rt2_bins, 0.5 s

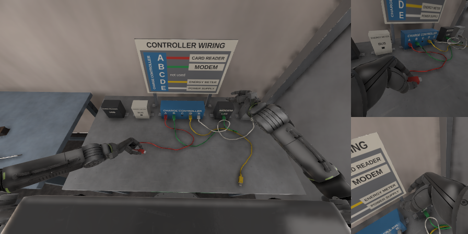R 520 -237 265, 59 61 -53, 72 -69 0, 18, tips 13 18 105, 12 61 105, 5 36 62, -9 34 55, -18 32 50. L 340 176 73, -14 -66 -74, -99 13 8, 5, tips 13 -25 104, 13 -49 106, 5 -38 53, -9 -35 47, -18 -35 43. Base. Camera 124 1 665, 57 1 -82, 2 -100 0

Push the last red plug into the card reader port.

0 128 128 128 128 128 128 199 128 128 128 128 128 128 128 128 128 128 128 128 128 128 128 146 170 127 127 129 199 255 128 128 128 128 128 128 128 128 128 128 128 128 128 128 128 128 128 128
